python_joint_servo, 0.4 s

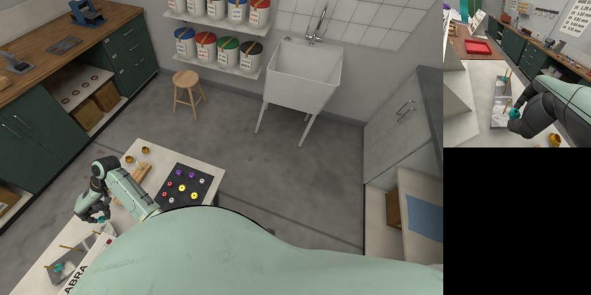R joints -29 19 83 39 -93 -50, 452 367 145, -26 0 -97, 2 100 0, 12, tips 20 34 149, 21 78 151, 8 53 80, -14 51 71. Torso joints 841. Base. Camera 98 -23 953, 53 -18 -83, -32 -95 0
arm.servo_j([-0.498, 0.330, 1.454, 0.674, -1.620, -0.874])
arm.gripper.move(0.012)
arm.move_thumb(0.020, 0.034, 0.149)
arm.move_index(0.021, 0.078, 0.151)
arm.move_middle(0.008, 0.053, 0.080)
arm.move_ring(-0.014, 0.051, 0.071)
torso.move(0.841)
base.move(0.000, 0.000, 0.000)

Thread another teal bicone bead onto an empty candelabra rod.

arm.servo_j([-0.549, 0.396, 1.373, 0.676, -1.614, -0.891])
arm.gripper.move(0.000)
arm.move_thumb(0.021, 0.040, 0.148)
arm.move_index(0.021, 0.073, 0.149)
arm.move_middle(0.008, 0.053, 0.081)
